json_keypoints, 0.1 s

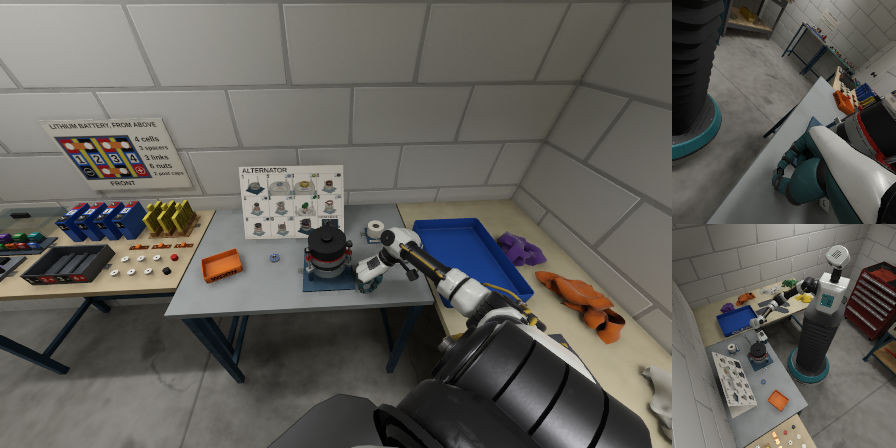R 364 -418 26, 1 0 -100, 41 91 0, 1, tips 16 35 124, 16 58 125, 7 45 63, -10 43 56, -22 41 51. Base. Head -37 41. Camera 58 -57 733, 60 -45 -66, -60 -80 0
{"arm": {"points": [363.3, -418.6, 145.6, 359.7, -427.9, 25.6, 368.3, -408.7, 25.7], "thumb": [15.9, 35.3, 124.0], "index": [16.1, 57.9, 125.1], "middle": [6.8, 44.7, 63.0], "ring": [-10.2, 43.1, 56.2], "little": [-21.7, 41.4, 51.1]}, "base": [0.0, 0.0, 0.000], "head": [-0.647, 0.722]}

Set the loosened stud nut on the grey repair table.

{"arm": {"points": [364.0, -417.8, 135.6, 360.6, -427.0, 15.6, 368.8, -408.7, 15.6], "thumb": [17.4, 49.2, 119.1], "index": [18.1, 45.7, 120.9], "middle": [6.8, 44.2, 63.2], "ring": [-10.6, 42.6, 55.6], "little": [-21.1, 40.9, 51.6]}, "base": [0.1, 0.1, 0.000]}
